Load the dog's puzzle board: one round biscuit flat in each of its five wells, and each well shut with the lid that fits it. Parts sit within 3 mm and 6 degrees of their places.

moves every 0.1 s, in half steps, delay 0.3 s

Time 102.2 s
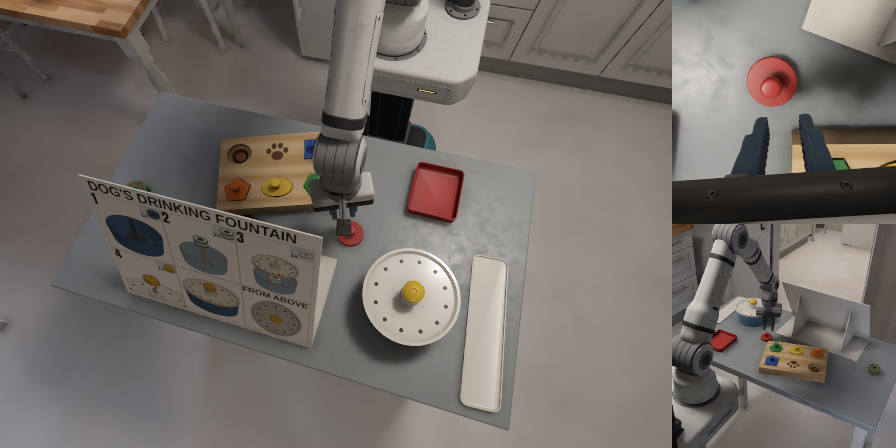C568 R494672317500600501401500488026e512547380

hold
R500498500
hold
R500506500500500500504
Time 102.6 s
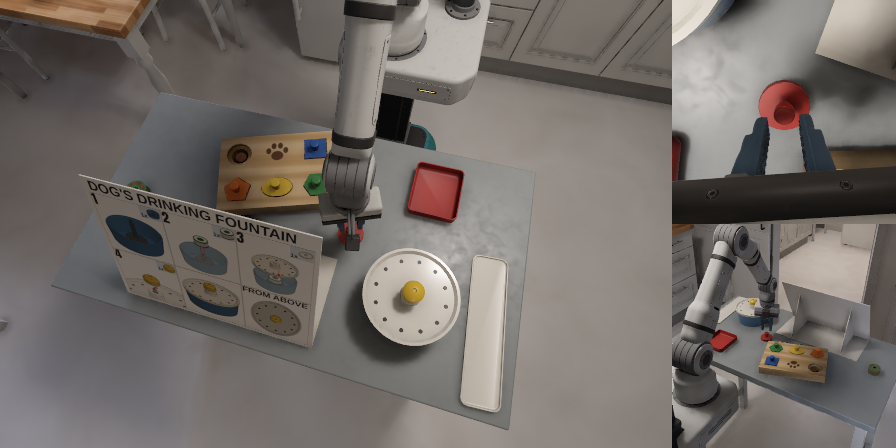C568 R497676313500600500401500490026e513550376

R500518500
R500532500
R500542500
R500540500
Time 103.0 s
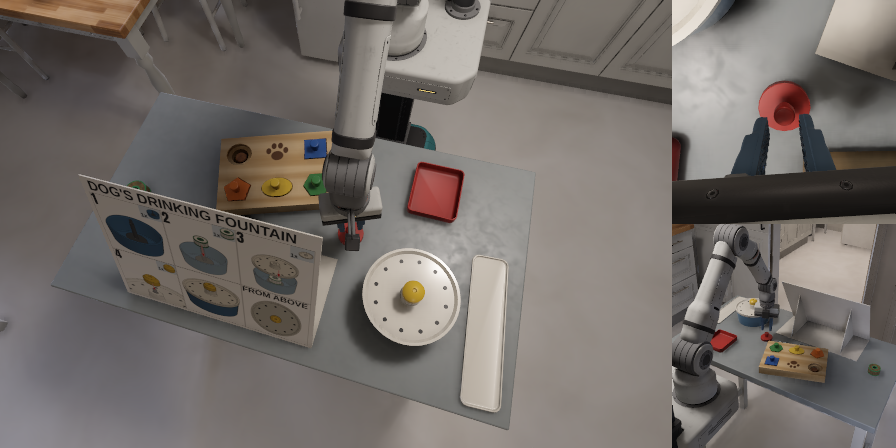C568 R497677313500600500401500490029e513550376

R498528501
R500514500
R500506500
hold
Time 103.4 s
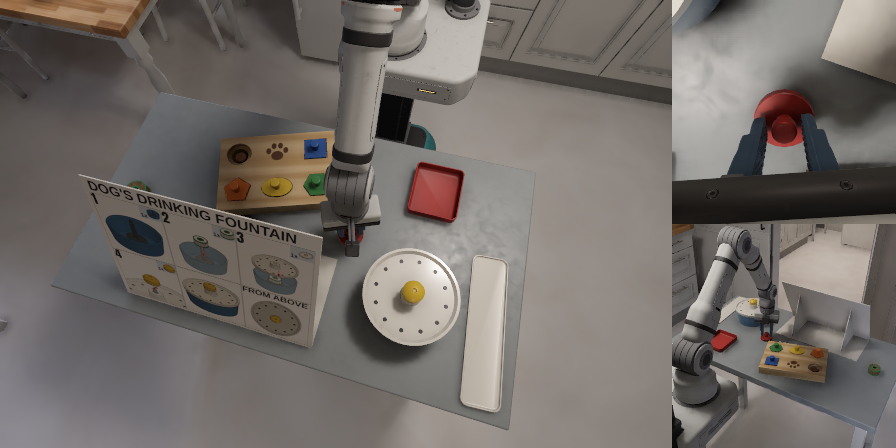C568 R497685313500600500401500490030e511554371

hold
R500502500500500500483
hold
hold
hold
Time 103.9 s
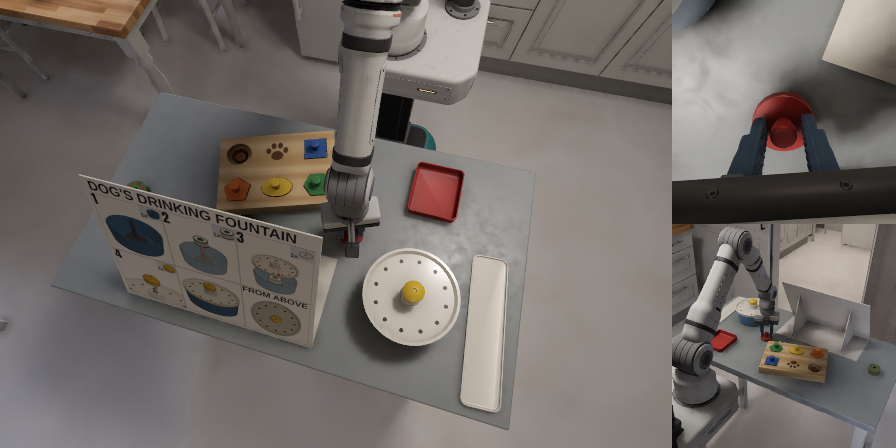C568 R497686313500600500401500490030e511555370

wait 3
R500502500500500500504
hold
hold
R500486500
R500458500
R494438506
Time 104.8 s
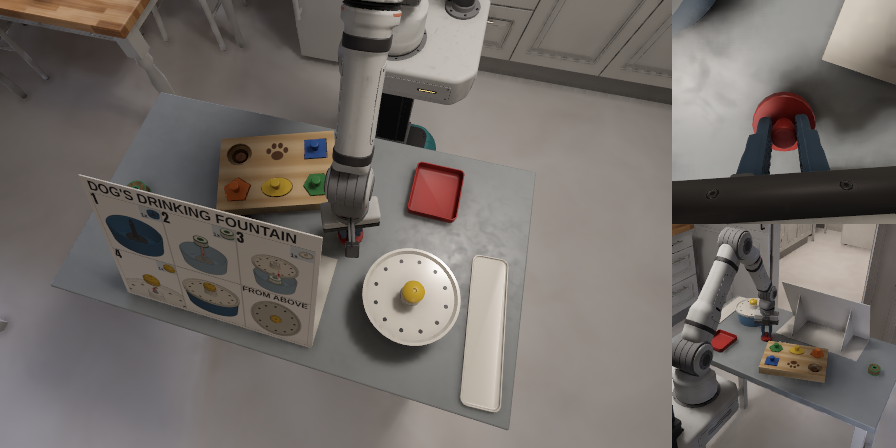C568 R497686313500600500401500490020e511555370

R482436517
R460446531
R439456547
R424466557
